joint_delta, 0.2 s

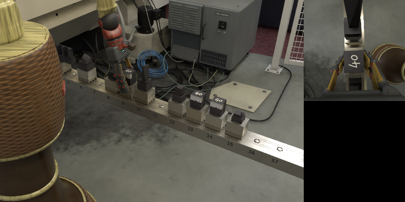R joints -42 37 51 85 -76 19 -21, 434 248 650, 23 -21 -95, -67 -74 0, 55. Torso joints 243. Base. Camera 344 -998 1378, 13 83 -55, 99 -15 0

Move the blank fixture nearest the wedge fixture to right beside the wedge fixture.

R500476483534518502481488 B500500500
